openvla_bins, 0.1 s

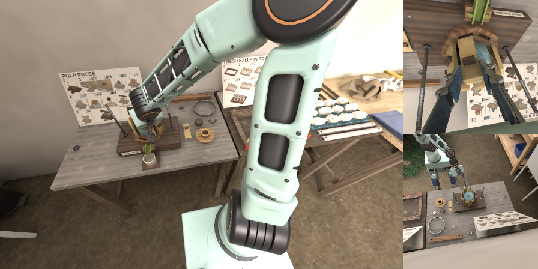R -239 -46 648, -32 13 94, -84 42 -35, 35. Base. Camera 668, 0 -63 -78

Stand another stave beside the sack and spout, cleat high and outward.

128 130 130 128 128 128 46 128 128 128
